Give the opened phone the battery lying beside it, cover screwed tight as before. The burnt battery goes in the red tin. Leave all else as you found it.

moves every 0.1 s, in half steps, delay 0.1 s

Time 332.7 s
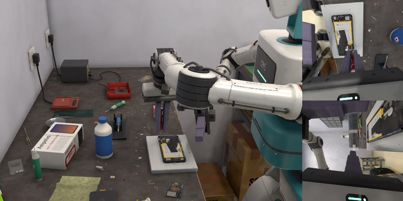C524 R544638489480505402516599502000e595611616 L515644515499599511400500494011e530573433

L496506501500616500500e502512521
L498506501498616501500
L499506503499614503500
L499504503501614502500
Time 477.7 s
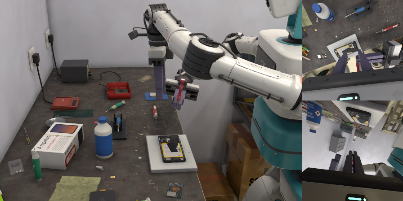C524 R527622517483500402597516483005e598596622 L513613516506600499517500599040e535559448

L516488405e488486395
R499500503504498505500 L534500398
R497502510510494515500 L546508395
R493502520519488531500 L550512394
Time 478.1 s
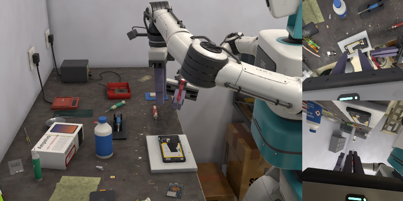C524 R527623517483501401597518484005e598596622 L515609496505600499517500599040e533557426

R489504530530480548500 L552514393e519510391
R485506538537474559500 L552514395e528508394
R483506544537470565500 L552514395e535514395
R481506544537466565500 L551512395e543518398
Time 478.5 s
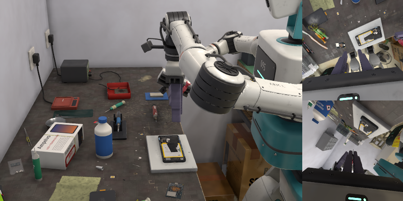C524 R525623523494518402586551504005e595594621 L526612472504600500517500599040e537560400

R483508544537462565500 L549512398e551518406
R482508546534458564500 L541512414
R483506548532456563500 L530508440
R481506549530452559500 L517504467
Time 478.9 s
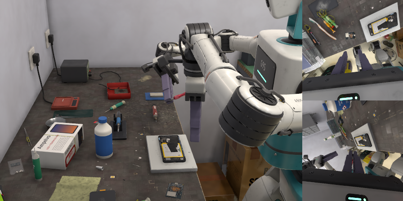C524 R521625534506545411544579543005e588593619 L536615451504600500517500599040e548564379

R479506549531448556500 L506502489
R479506549531446555500
R480506551530444553500 L500500500
R480504551528440549500
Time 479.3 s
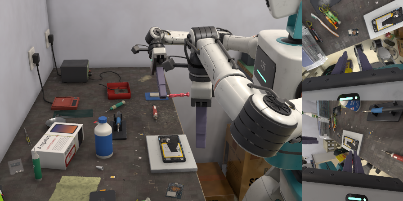C524 R517626545513569428486573567005e579591616 L538615446505600499517500599040e551565376

R479504549529436546500 L500500500
R477504550530434542500
R478502552529432540500
R478502552529430536500e478478487
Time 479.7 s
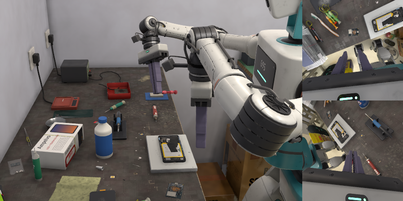C524 R512627556514587453432543559005e571588612 L538615446505600499517500599040e550565376

R477502555531430533500e481474490
R474502554531428529500
R476500553531426524500e491476495
R477510550529428518500e497476499
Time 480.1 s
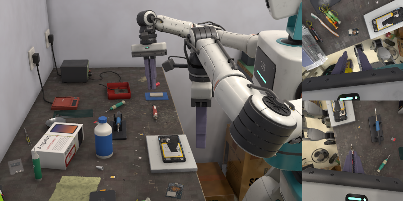C524 R506628568508598480402512518005e567584610 L538615446505600499517500599040e550566376

R477530546521432515500
R478556541513438510500
R480578536507444506500
R486584529503454503500
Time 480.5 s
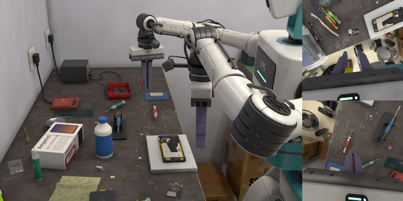C524 R501634579501600500405501467005e567582610 L538615446505600499517500599040e550565376

R491576521500466500500
R494558513500480500500
R495536504501490502500
R498516501
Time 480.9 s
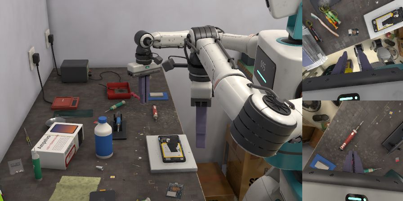C524 R499651584501600501418501443005e568588610 L538615446505600499517500599040e550565376

hold
hold
hold
R500508500
R500518500
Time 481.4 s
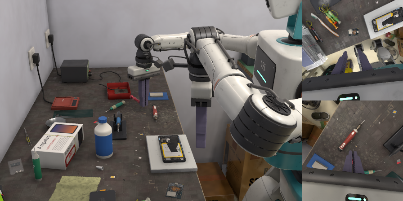C524 R499653584500600501418500442005e569588611 L538615446505600499517500599040e550565376

R500524500
R500522500
R500514500
R500508500
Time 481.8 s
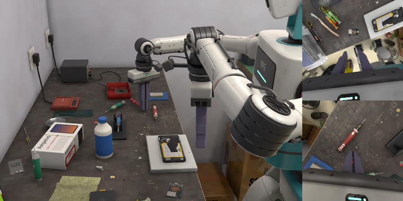C524 R499657584500600501418500442005e569590610 L538615446505600499517500599040e550565376

R500506500
R500504500
R500502500
hold
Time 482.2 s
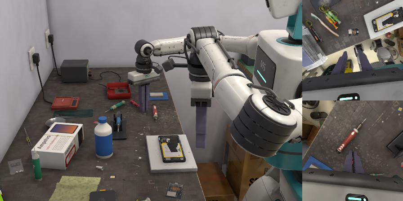C524 R498659584500600501418500442005e569591610 L538615446505600499517500599040e550565376

hold
R500500500500500500515
hold
hold
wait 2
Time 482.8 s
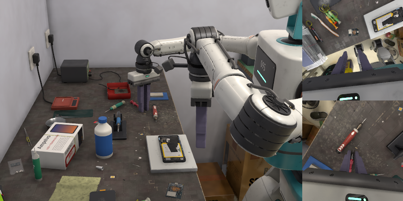C524 R498659584500600501418500442020e569591610 L538615446505600499517500599040e550565376

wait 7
R500496500
R500490500
R502476499
R504460500
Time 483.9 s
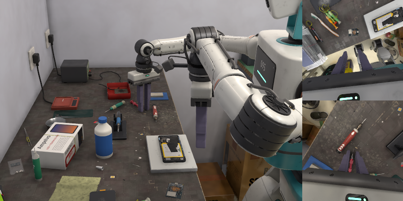C524 R499658584500600501418500442020e569590610 L538615446505600499517500599040e550565376

R511442500500500500520
R522424500
R529412503
R536408503
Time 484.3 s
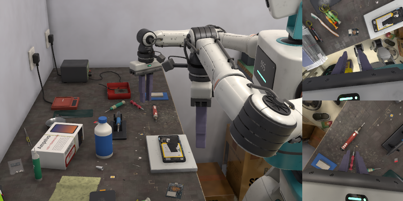C524 R501645584499600501418500442020e571586612 L538615446505600499517500599040e550565376

R533420502499500498500
R522444502
R513470501
R504488500
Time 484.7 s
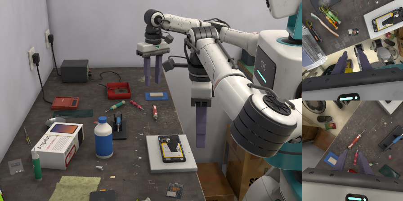C524 R508628585499600501418500442040e574581614 L538615446505600499517500599040e550565376

hold
hold
hold
hold
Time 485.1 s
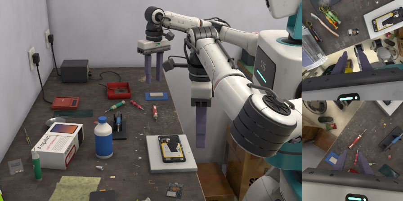C524 R508627585500600501418500442040e574580614 L538615446505600499517500599040e550565376

hold
hold
hold
hold
